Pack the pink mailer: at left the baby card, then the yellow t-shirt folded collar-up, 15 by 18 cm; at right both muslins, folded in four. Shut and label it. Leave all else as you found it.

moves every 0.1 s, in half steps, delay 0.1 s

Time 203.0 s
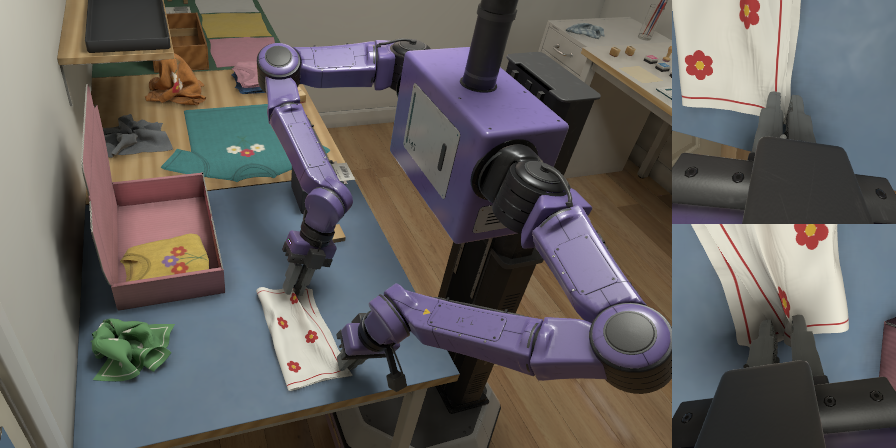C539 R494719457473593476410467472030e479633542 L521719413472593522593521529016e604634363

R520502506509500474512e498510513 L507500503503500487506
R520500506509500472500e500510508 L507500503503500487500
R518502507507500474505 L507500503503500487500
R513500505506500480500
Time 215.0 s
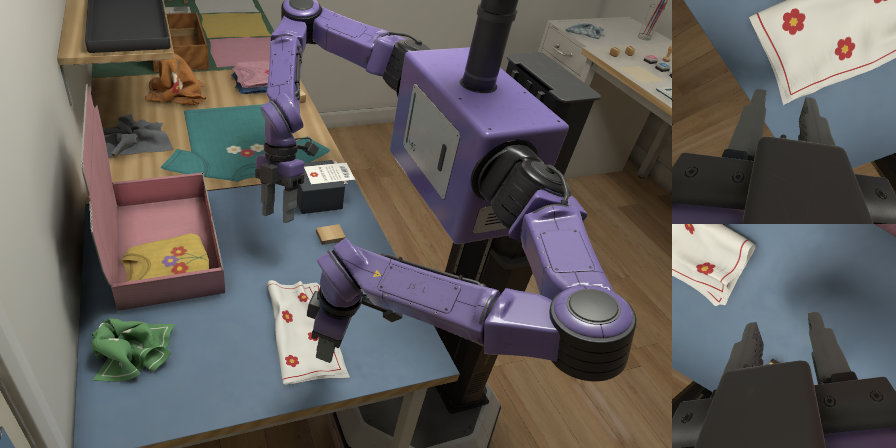C539 R482694490499595469422519560046e490622590 L512699407494599510525492596035e586626361

R481488539496540493500 L493494495501460494503
R483490536496538493500 L493494495501462494500
R484490534497536495500 L493494497501464494500
R484492532497532495500 L493494497501466494500
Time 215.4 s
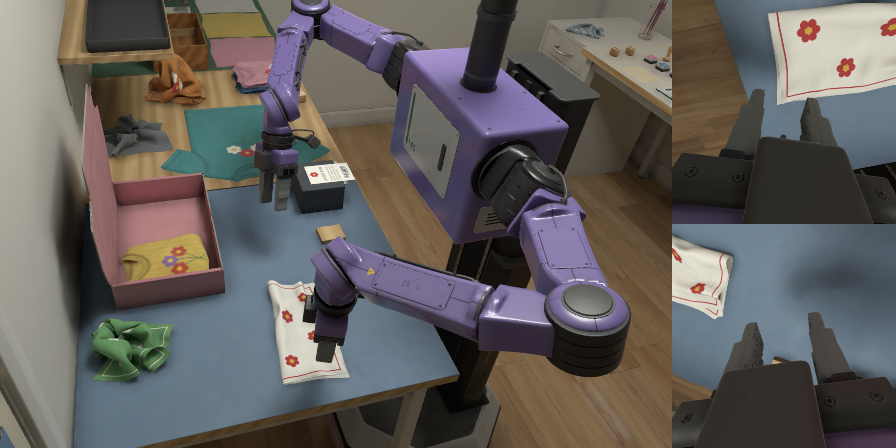C539 R479692497496594467440524576046e495622597 L510698406496599509501491600038e584624362

R486492529497530495500 L495496497501470496500
R487494527499528494500 L495496497499474496500
R488494523499524494500 L496496499499476496500
R491496518499520496500e513510516 L496496499499480496500
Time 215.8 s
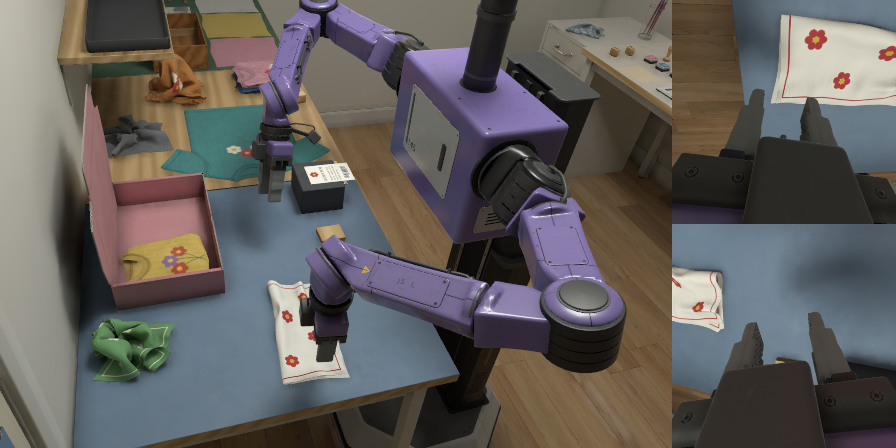C539 R477690502492594466456527586046e499622601 L510698406497600509482491598038e583623362

R493498516497516496500 L498498498502484498500
R494498511500512498500 L500500498502488498500
R497498507500508498500 L500500500500492500500
R498498502 L500500500500496500500
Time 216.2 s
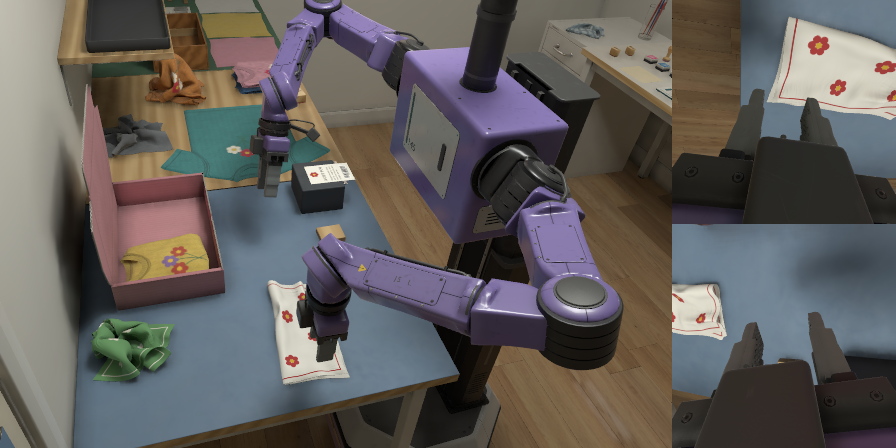C539 R475690505491594466465529589046e501624603 L509697405498600509472491596038e582622362

R500500502500502500500
hold
hold
hold
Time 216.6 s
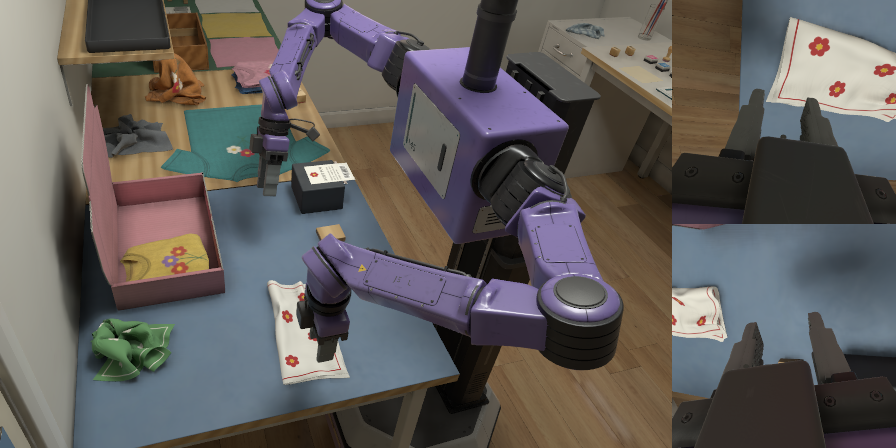C539 R475690505491594466466529590046e502624604 L509697405498600509471491595038e582622362

L500518502
L501540504e490514500
L503568505e485522499
L503584505
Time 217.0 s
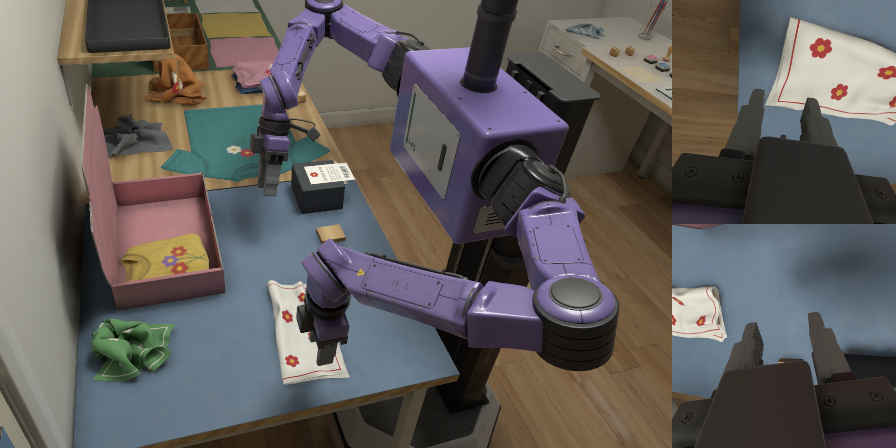C539 R475690505491594466466529590046e502624604 L509703406498600509471491595038e580624362

L503588505
L503580505
R500500500 L501556504
L500536502
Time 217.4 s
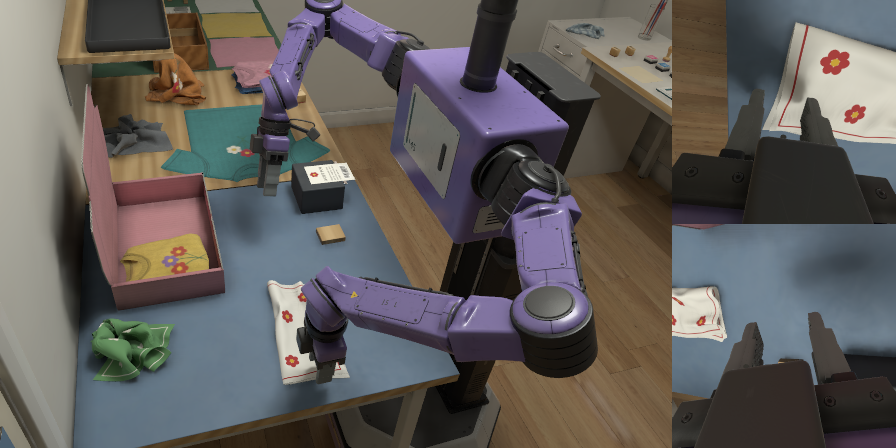C539 R475690505491594466466529590046e501624604 L510718407498600509471491595038e576627362

L500522500
L500516500
L502512500
L500508500
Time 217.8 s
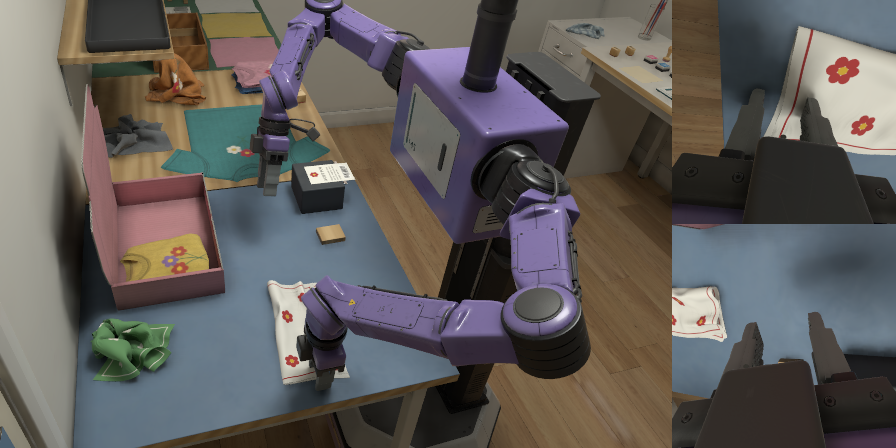C539 R475690505491594466466529590046e501624604 L510721407498600509471491595038e575628363

hold
hold
L500504500502500500497
hold
hold
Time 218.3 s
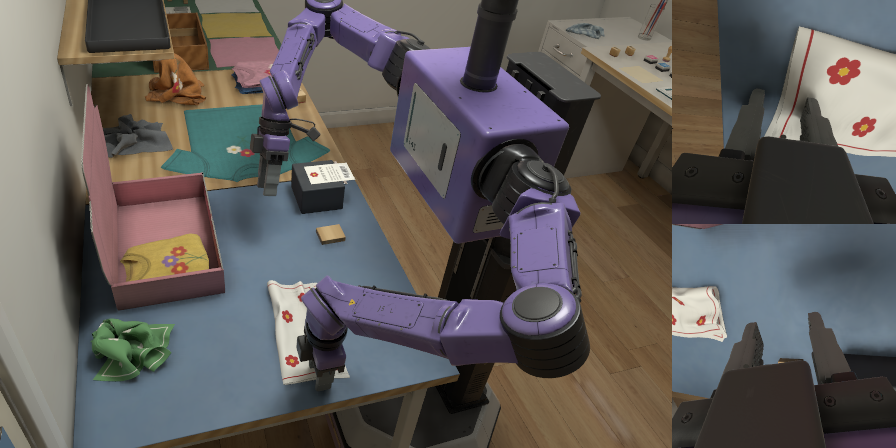C539 R475690505491594466466529590046e501624604 L510721407498600508471491595035e574628363

L500504502
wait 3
L500504502502500500497
hold
L499504506502500502494
L498504509504500501500
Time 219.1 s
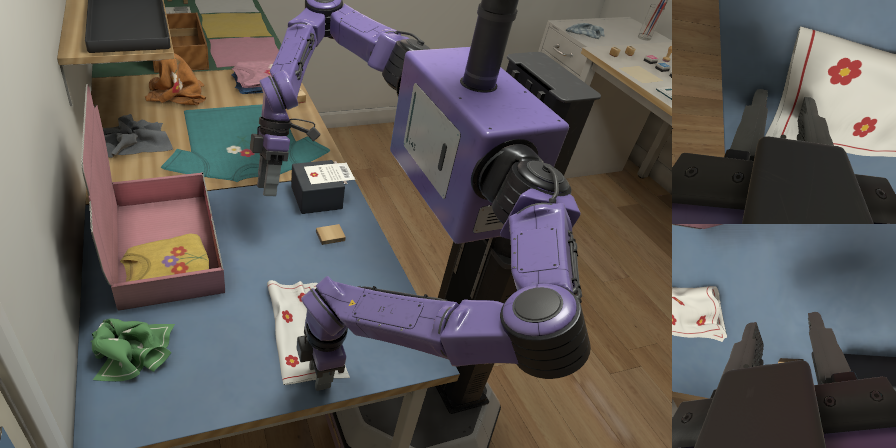C539 R475690505491594466466529590046e501624604 L510721407498600508471491595029e574628363

L498504509506500501495
L498504511
L498504509506500501495
L496504511507500503500
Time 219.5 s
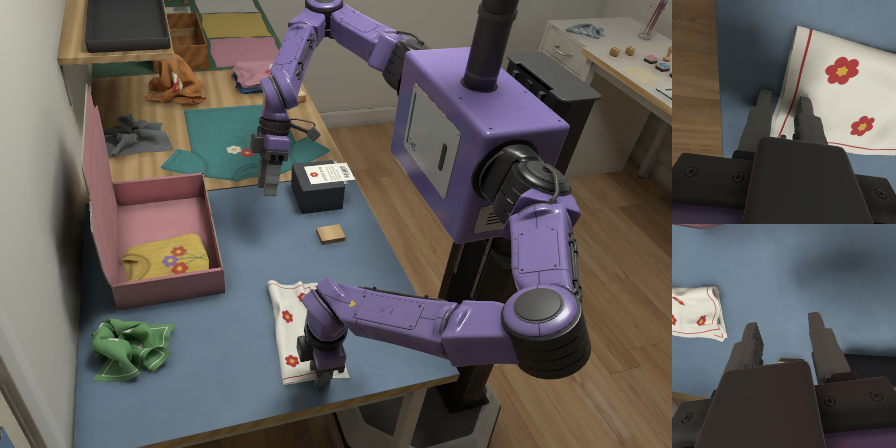C539 R475690505491594466466529590046e501624604 L510721407497599510471489595020e575628363

L496504511509500502494
L496504511509500502500
L496504509509500502495
L496504511511500504500
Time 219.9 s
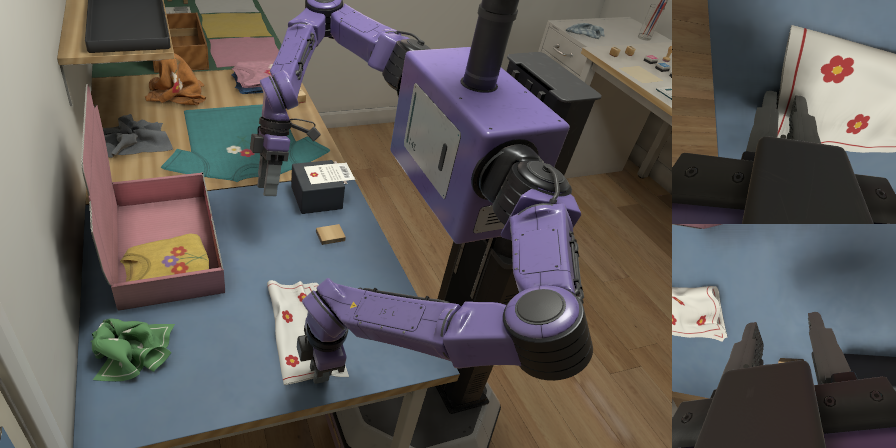C539 R475690505491594466466529590046e501624604 L509721408496599514471486595011e575629362

L496504509511500504497
L496504509513500503500
L497504507513500503497
L497504507
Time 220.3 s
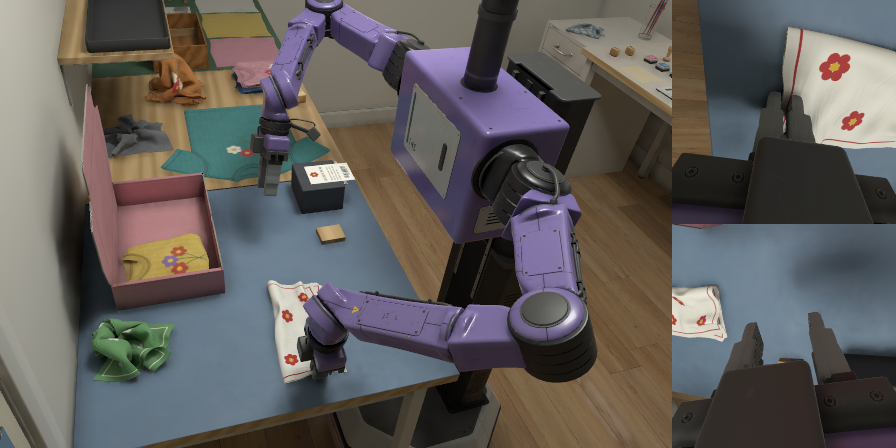C539 R475690505491594466466529590046e501624604 L509721410494598520471480593006e578629362

L499506506
hold
hold
L500504502500500500490
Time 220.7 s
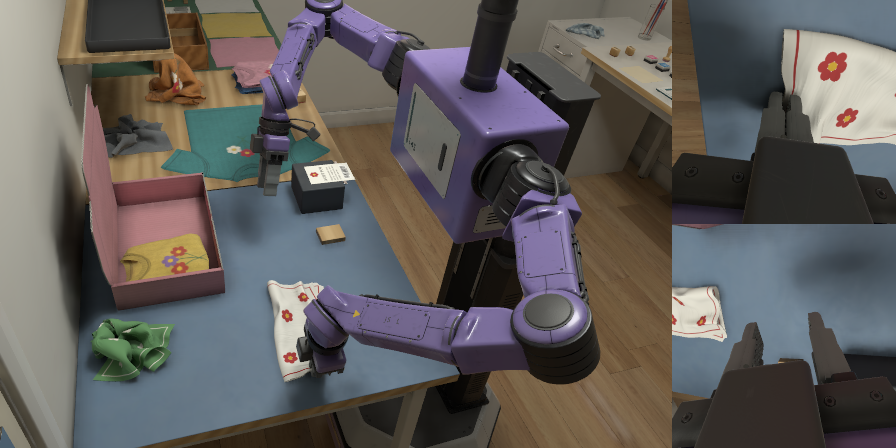C539 R475690505491594466466529590046e501624604 L508721411493597523471476593006e578630362

hold
hold
hold
L504512497
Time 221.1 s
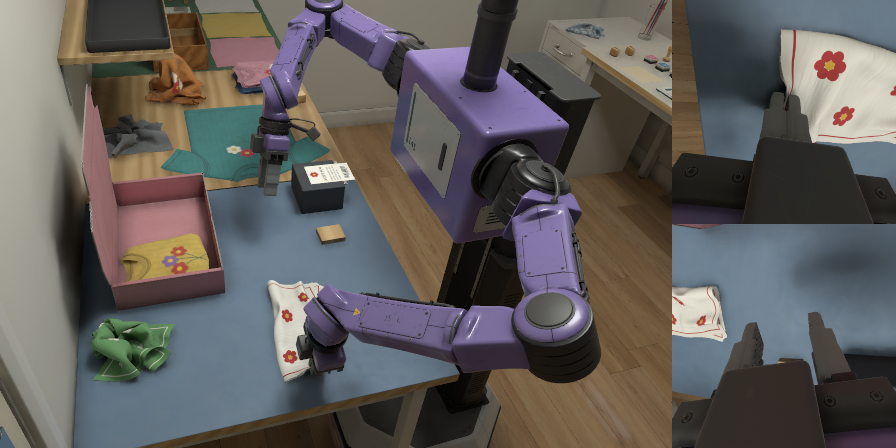C539 R475690505491594466466529590046e501624604 L508720411493597523471476593003e578629362

hold
hold
L502504500
L502496500497500496500e502504498
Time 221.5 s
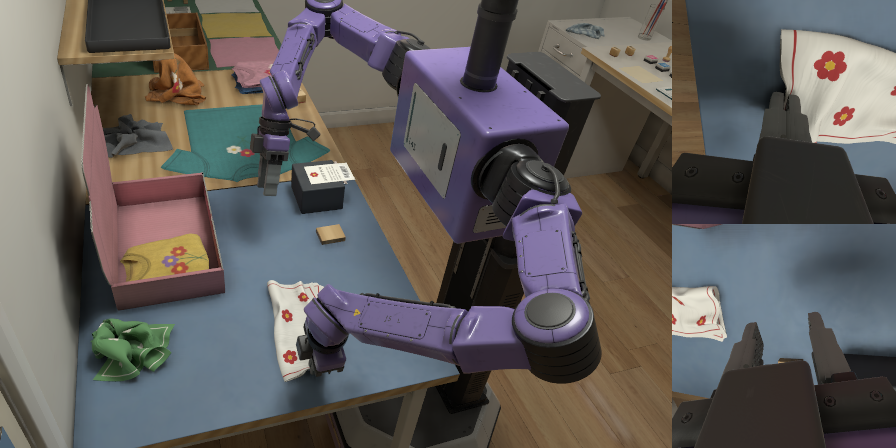C539 R475690505491594466466529590046e501624604 L508720411493597523471476593003e578629362

L502484502495500497500e502500500
L501474504493500497500
L497462507491500498500
L497454513489500496500
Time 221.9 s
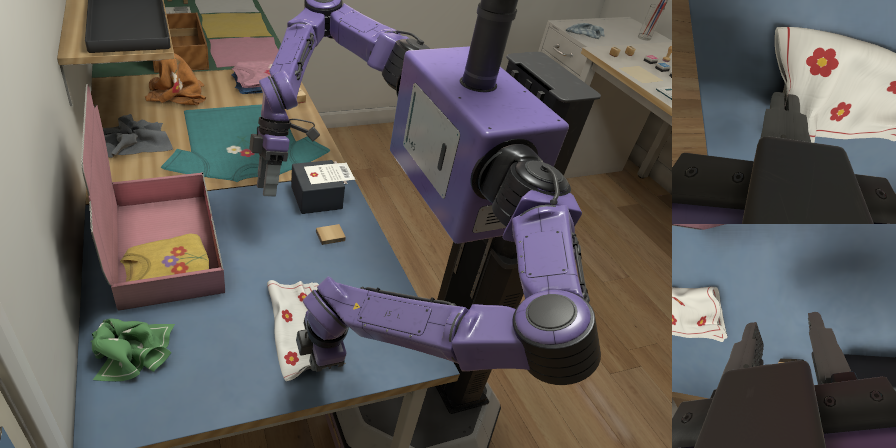C539 R475690505491594466466529590046e501623604 L508716411494598520471480593002e578629362

L496452519487500495500
L493450526485500495500
L492454530482500493500
L491458537480500494500
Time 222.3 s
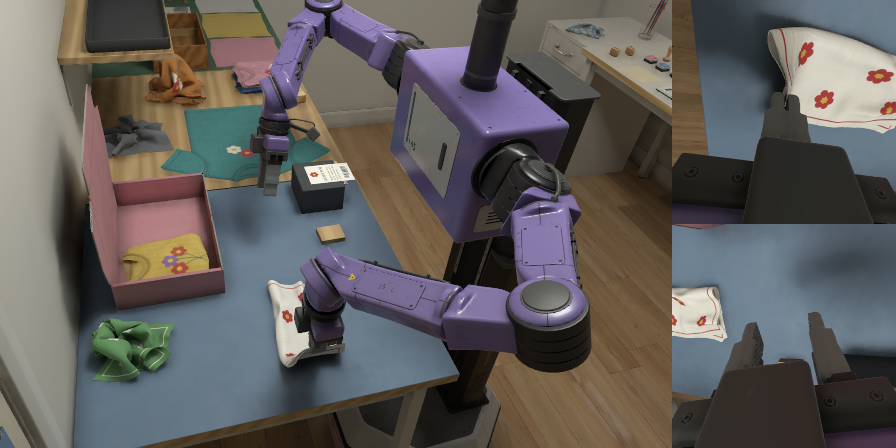C539 R475690505491594466466529590046e501623604 L507707416497599511471489595002e573624363

R500500500 L486462544478500492500
L486466550476500493500
L485472548478502494500
L489480537483502495500e442474534
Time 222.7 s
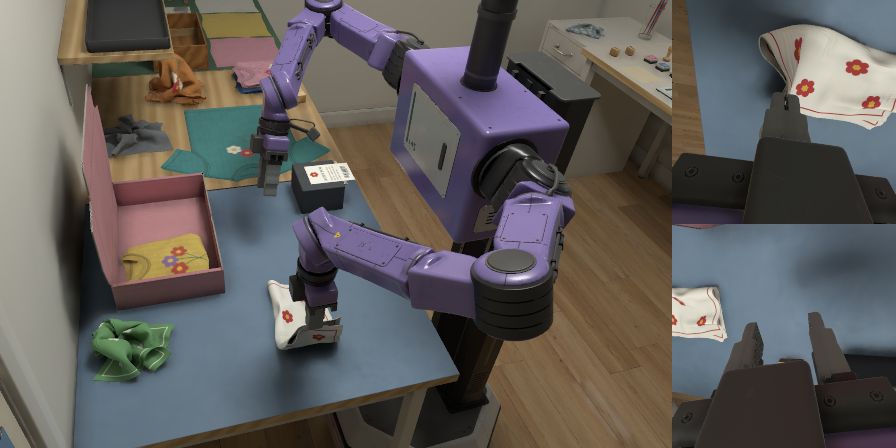C539 R475690505491594466466529590046e501623603 L505701424501600496471504595002e559616370

L494488522
hold
hold
hold
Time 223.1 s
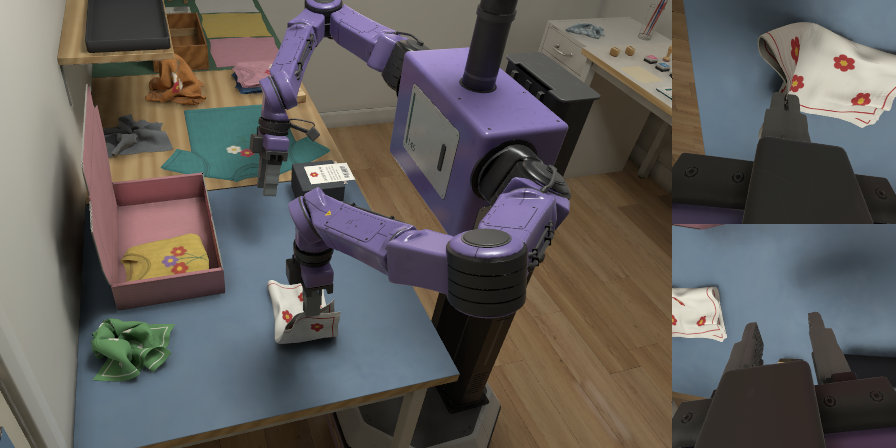C539 R475690505491594466466529590046e501624604 L504699427502600492471508595002e555614372

hold
hold
hold
L500500500
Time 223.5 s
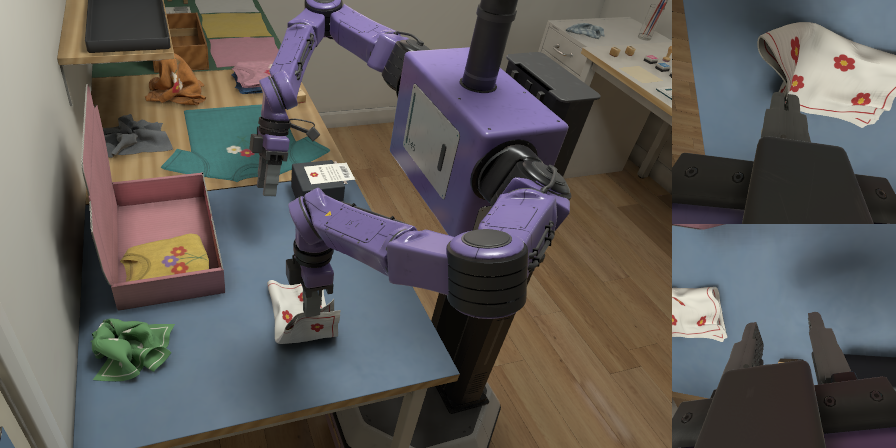C539 R475690505491594466466529590046e501624604 L504699427502600493471508595002e555614372

hold
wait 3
L498498509496500499500
L494498522491500498500
L490496539487500495500
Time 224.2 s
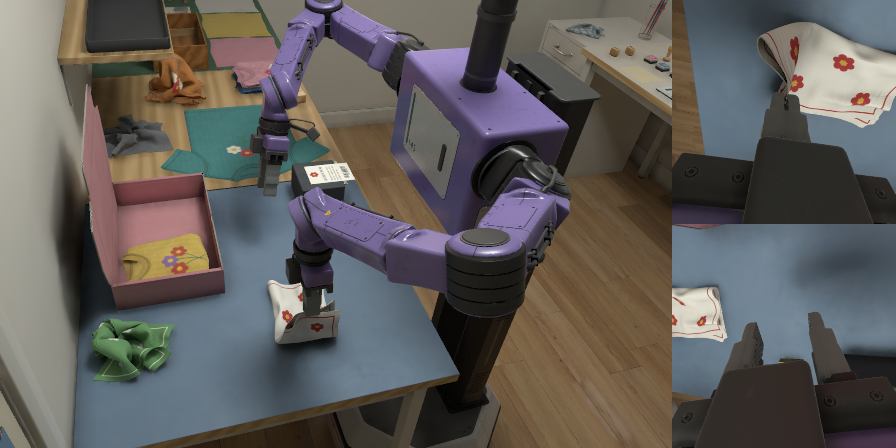C539 R475690505491594466466529590046e501624604 L504699428503600491471510595002e552613374

L486494552483500495500
L483492559480500494500e425476571
L484494562480500494500
L485498558485500495500
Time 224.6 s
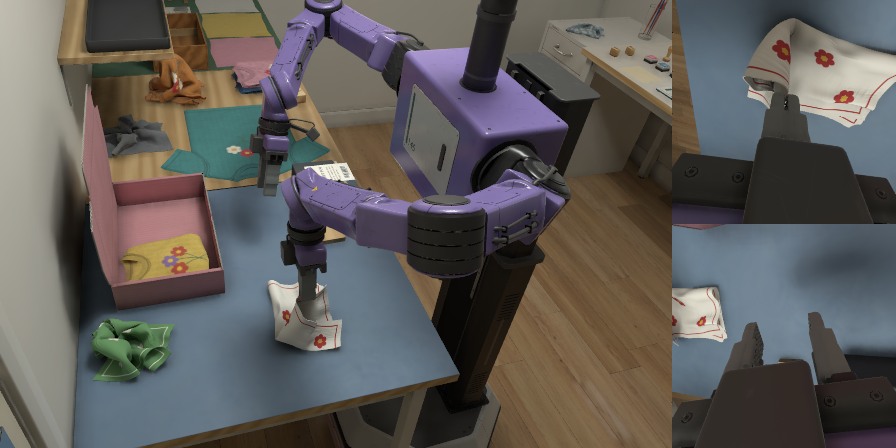C539 R475690505491594466466529590046e501624604 L501698438507598479472522593002e540609386

L485504554487500497500
L486512550487500497500
L488520549487500497500e452510567
L487524548489500496500
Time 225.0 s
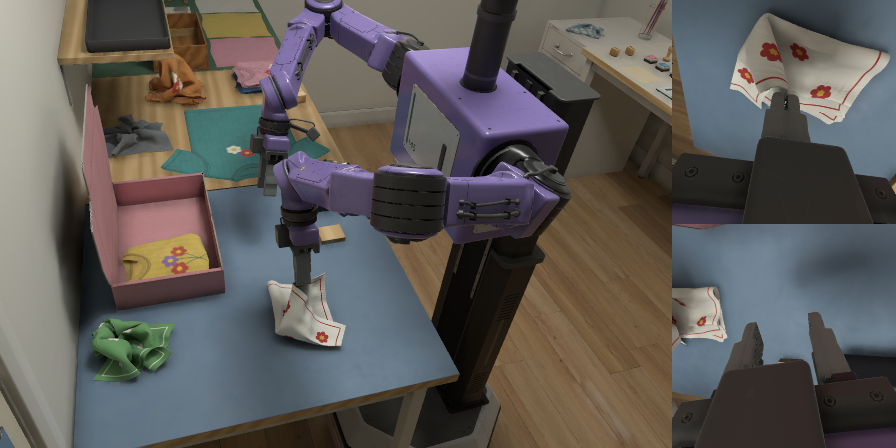C539 R475690505491594466466529590046e501624603 L499700447509595471472531591002e530607399

L487528546489500496500
L488532543489500498500
L490536541489500498500
L492540538491500498500e471532557
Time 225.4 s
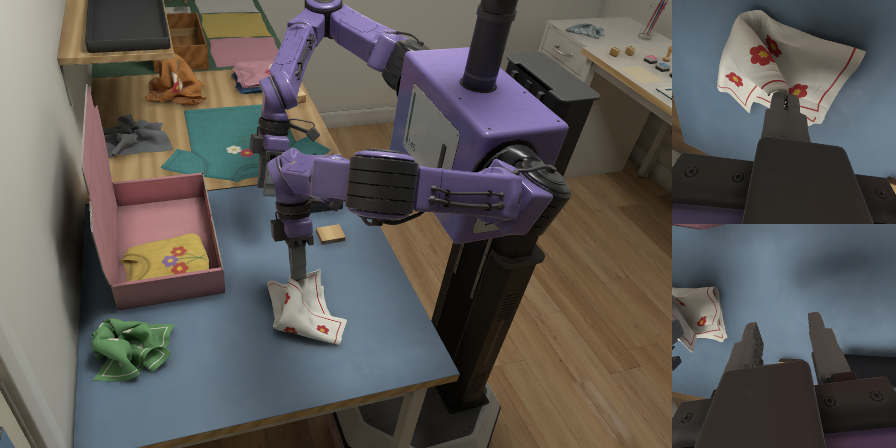C539 R475690505491594466466529590046e501624604 L496705455511593464473537589002e523611411

L491542535493500497500e476536550
L491540528496500499500e481536539
L494536522
L495532515
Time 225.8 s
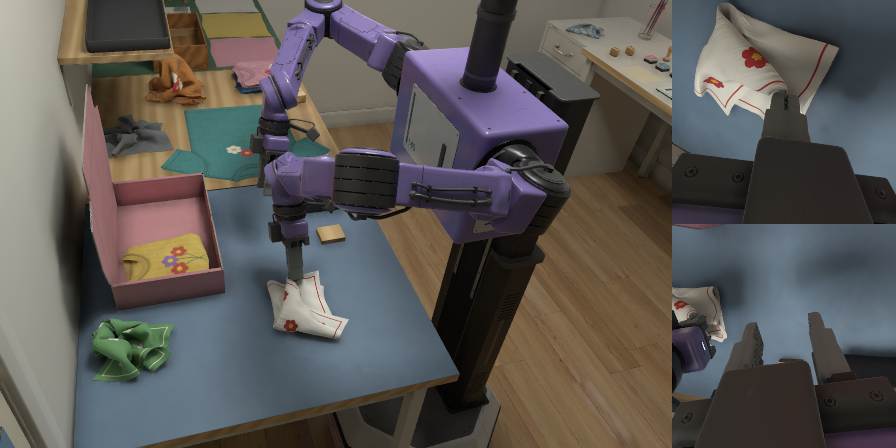C539 R475690505491594466466529590046e501624604 L495713461513591461473541587002e520617419

L498530511
L498524509
L499518504
L498510502
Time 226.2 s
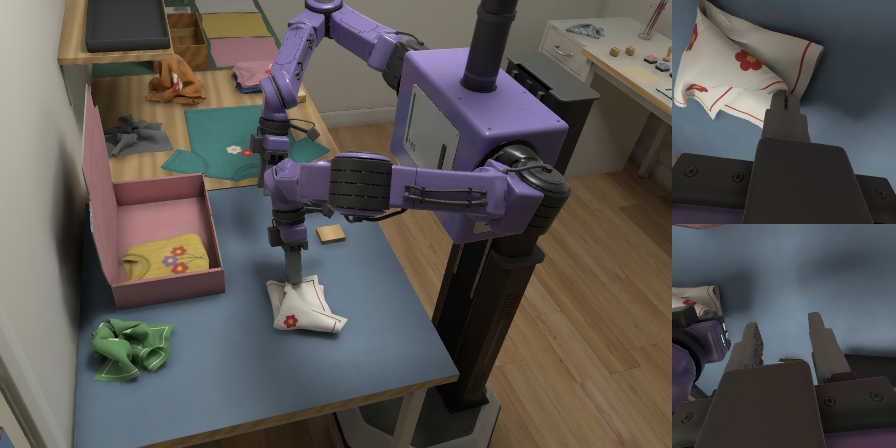C539 R475690505491594466466529590046e501624604 L494717462512591461473541587002e519620421

hold
hold
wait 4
L500500500500500500510
L500500500500500500512
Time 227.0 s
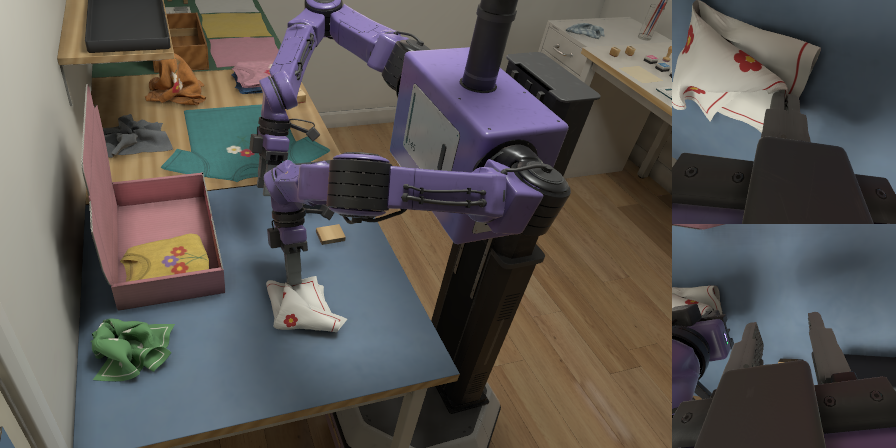C539 R475690505491594466466529590046e501624604 L494718463512591461473541587002e519621421

L498498502502500500500
L498498502502500502508
L499496504504500501500
L500492502507500503507
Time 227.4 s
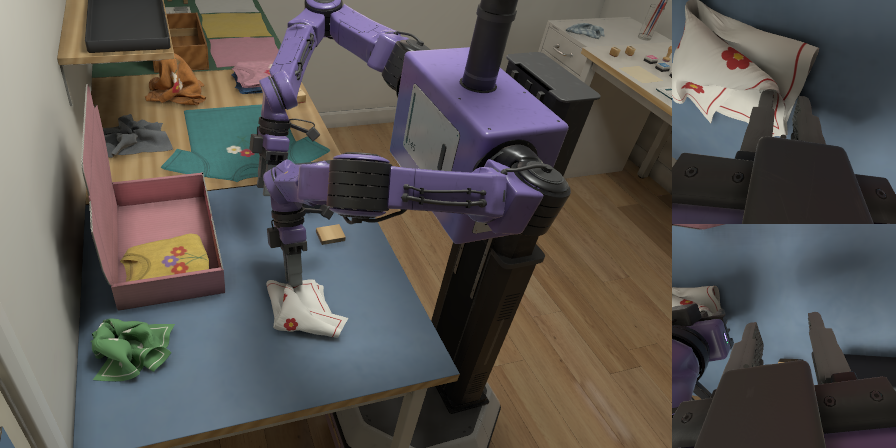C539 R475690505491594466466529590046e501624604 L494718463512592462473540588022e519620421

L506470499511504504500e511482463
L511448494515508505500e519468445
L520442488517514505500e526464436
L529454484517518505504e531470430
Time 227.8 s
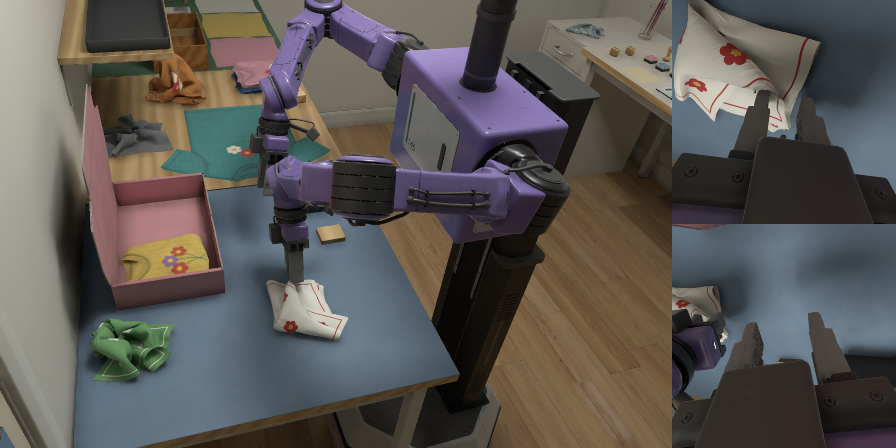C539 R475690505491594466466529590046e501624604 L495712463509595469475532591029e522616413

L538470476517522503500e534482426
L545480470517526503500e540490418
L550486467516530501500
L556490464516534501500
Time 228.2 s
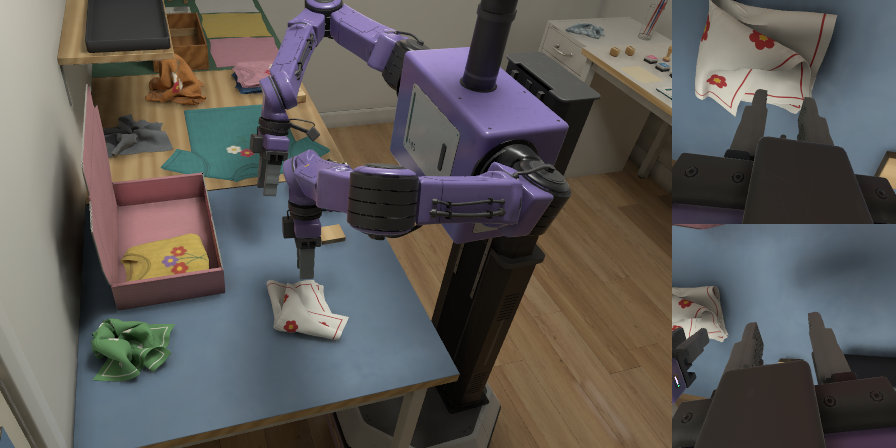C539 R475690505491594466466529590046e501624604 L502706458503598479488522597033e528613399

L556492464516534501500
L554498464518534498500
L554510466520532496500e566534415
L554524466522532496500
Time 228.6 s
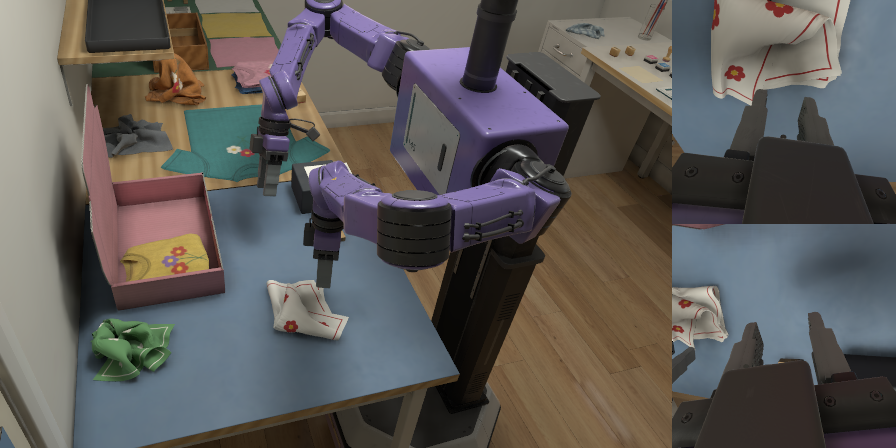C539 R475690505491594466466529590046e501624604 L512705452499599489509511599033e539615384

L549532472522530496500
L540534477518524496500
L524522487510516498500
hold
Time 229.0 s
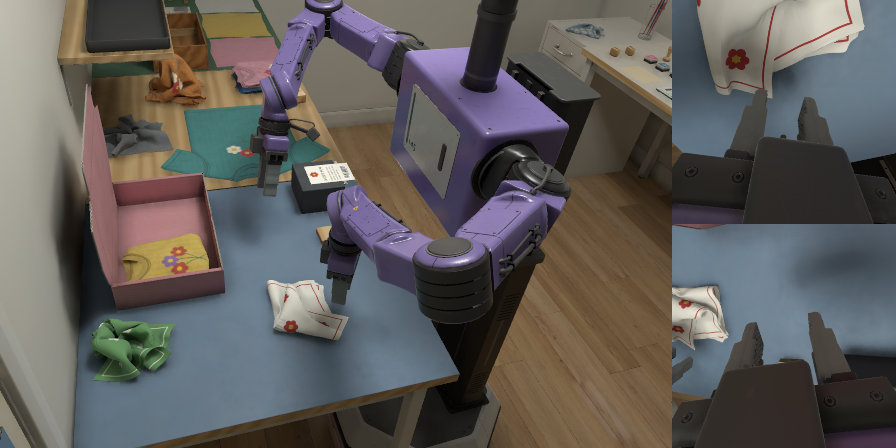C539 R475690505491594466466529590046e501624604 L520710447501600502526498596033e549623374

hold
hold
hold
L501516494498490500500
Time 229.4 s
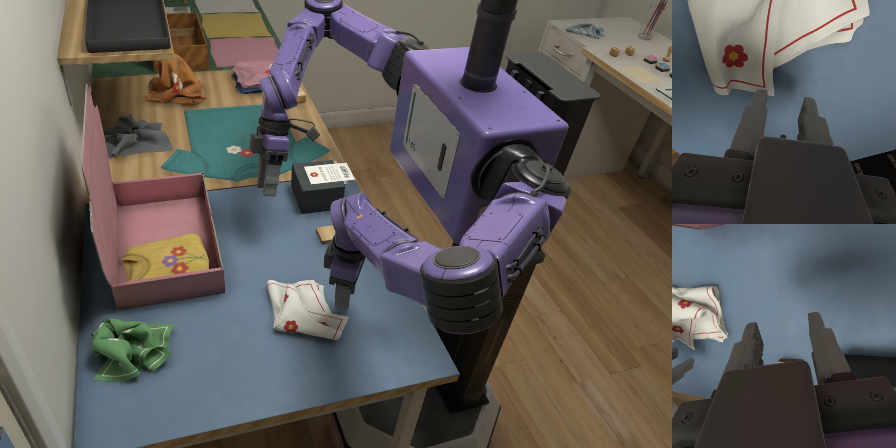C539 R475690505491594466466529590046e501624604 L521711447501600503528497596033e549623374

L502530489494480501500
L502542487492474500500
L502542487490476502500e484518509
L500536492494484501500
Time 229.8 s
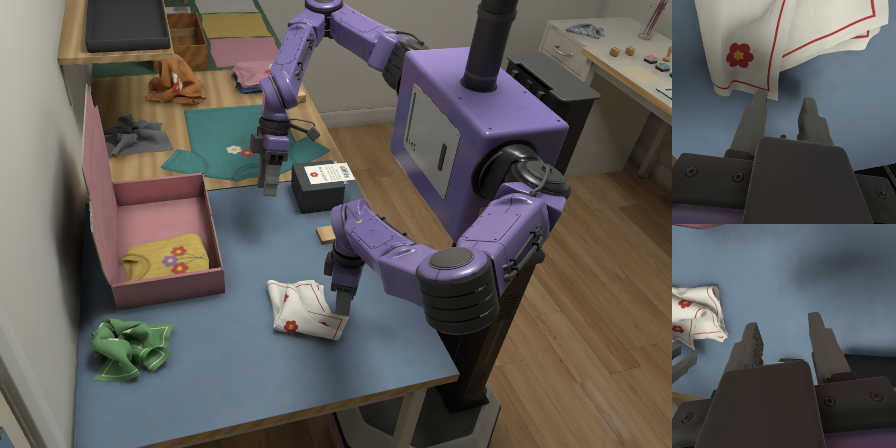C539 R475690505491594466466529590046e501624604 L521716445501600499517501599033e547625375

L501526496
L500516498
L502512500
L500508502
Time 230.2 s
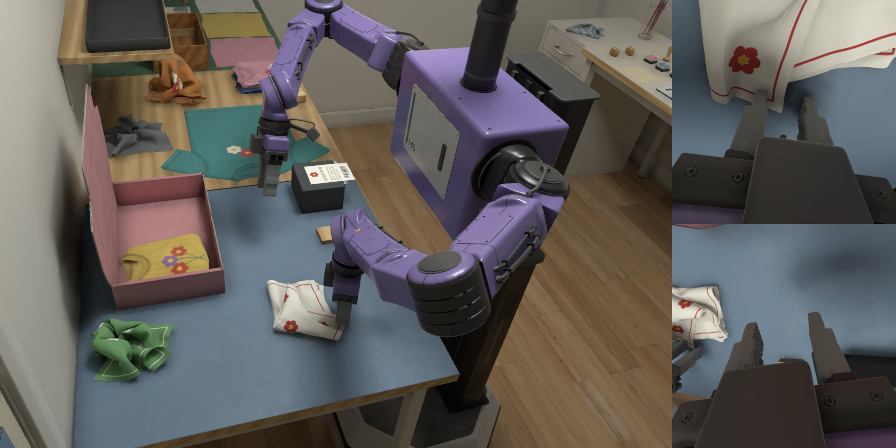C539 R475690505491594466466529590046e501624604 L521721444500600497512503599033e546627375

L500506502
hold
hold
hold
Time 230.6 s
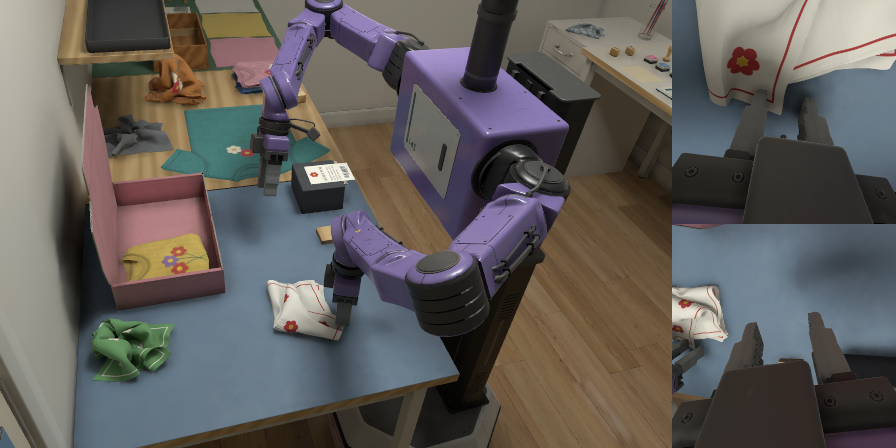C539 R475690505491594466466529590046e501624604 L521721444499600497512503599033e546627376

L500504500500500498495
L500504498
L499504496500500500496
hold
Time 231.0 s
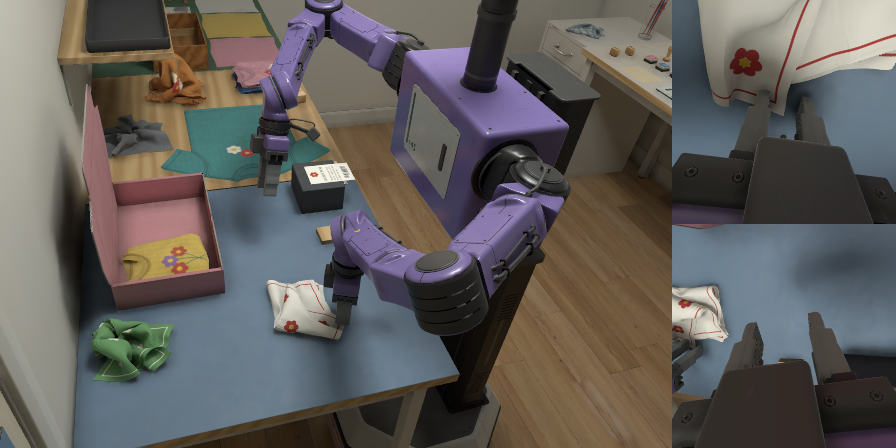C539 R475690505491594466466529590046e501624604 L521721444500600496512504599024e546627376

L501506496500500500496
L501506494
L501506494500500498496
L500504492
